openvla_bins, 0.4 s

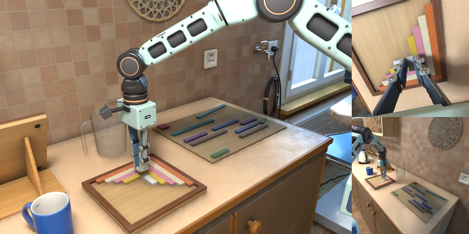R -99 126 841, 2 92 39, -66 -28 69, 17. Base. Camera 513, -1 -92 -39

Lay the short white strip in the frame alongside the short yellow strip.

117 143 116 128 129 130 23 128 128 128
